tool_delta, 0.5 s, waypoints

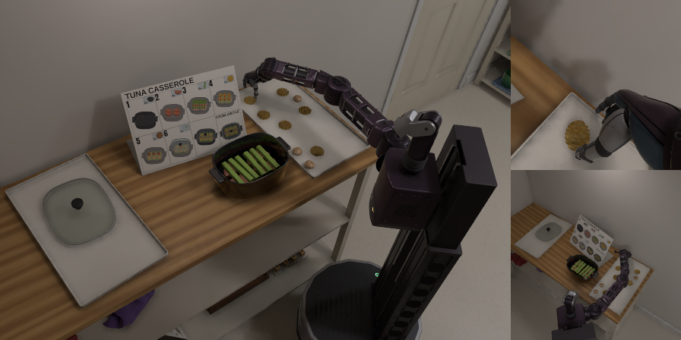R 66 1340 1639, -1 100 1, -58 -2 82, 42, tips 13 2 105, 13 76 106, 5 37 62, -8 34 56, -18 33 50. Base. Camera 1398, 5 74 67, 100 -6 0

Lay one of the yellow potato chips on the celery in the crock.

R500499543500500500499t500500500i500500500m499500500r500501499l500500500 B500500500
